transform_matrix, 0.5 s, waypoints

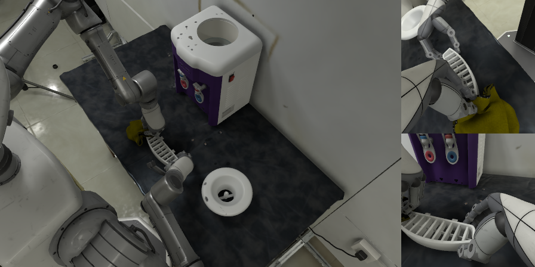R 442 -25 30, 11 56 -82, 98 -19 0, 39, tips 14 22 134, 25 77 136, 7 77 136, -12 71 131. L 466 132 64, -3 38 -92, 18 91 37, 1, tips 16 -36 135, 26 -52 135, 5 -54 137, -11 -51 131. Base. Camera 100 -424 1088, 41 32 -85, 64 -77 1
right matrix: 0.158 0.981 0.111 0.442 0.804 -0.193 0.562 -0.025 0.573 0.001 -0.819 0.030; gripper: 0.039; thumb: 0.014 0.022 0.134; index: 0.025 0.077 0.136; middle: 0.007 0.077 0.136; ring: -0.012 0.071 0.131
left matrix: -0.982 0.184 -0.033 0.466 0.158 0.910 0.383 0.132 0.100 0.371 -0.923 0.064; gripper: 0.001; thumb: 0.016 -0.036 0.135; index: 0.026 -0.052 0.135; middle: 0.005 -0.054 0.137; ring: -0.011 -0.051 0.131
base: 0.000 0.000 0.000

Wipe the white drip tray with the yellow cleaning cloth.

right matrix: 0.163 0.979 0.119 0.441 0.802 -0.202 0.562 -0.025 0.574 0.004 -0.819 0.030; gripper: 0.024; thumb: 0.013 0.040 0.131; index: 0.023 0.066 0.134; middle: 0.007 0.072 0.134
left matrix: -0.988 0.154 0.019 0.467 0.132 0.772 0.621 0.128 0.081 0.616 -0.783 0.073; gripper: 0.000; thumb: 0.019 -0.061 0.127; index: 0.021 -0.041 0.130; middle: 0.005 -0.045 0.132; ring: -0.011 -0.051 0.132
